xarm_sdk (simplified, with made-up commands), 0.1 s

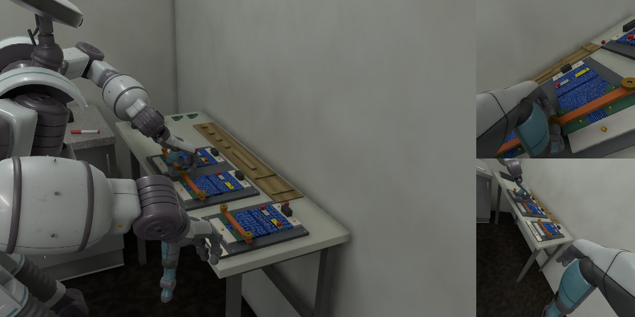R 297 -532 195, 0 0 -100, 83 56 0, 119, tips 21 -14 152, 30 130 154, 6 130 155. L 544 218 20, 0 0 -100, -99 -13 0, 6, tips 25 -38 132, 27 -76 134, 9 -54 84. Base. Camera 41 -1286 824, 39 82 -42, 91 -42 2
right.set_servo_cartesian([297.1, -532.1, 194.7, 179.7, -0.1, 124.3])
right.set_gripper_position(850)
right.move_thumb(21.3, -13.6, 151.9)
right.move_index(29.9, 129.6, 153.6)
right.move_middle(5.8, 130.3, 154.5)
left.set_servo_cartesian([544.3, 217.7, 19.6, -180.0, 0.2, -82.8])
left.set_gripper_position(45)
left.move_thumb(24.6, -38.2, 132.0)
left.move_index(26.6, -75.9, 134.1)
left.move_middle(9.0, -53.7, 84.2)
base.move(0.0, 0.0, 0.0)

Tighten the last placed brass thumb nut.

right.set_servo_cartesian([296.8, -531.9, 195.1, 179.7, -0.1, 124.3])
right.move_thumb(21.2, -13.5, 151.9)
right.move_index(30.0, 129.5, 153.6)
right.move_middle(5.7, 130.2, 154.5)
left.set_servo_cartesian([545.9, 217.8, 20.7, -180.1, 0.0, -102.4])
left.set_gripper_position(0)
left.move_thumb(26.1, -53.2, 125.4)
left.move_index(29.1, -61.7, 126.9)
left.move_middle(9.0, -53.7, 80.2)
base.move(0.1, -0.1, 0.0)
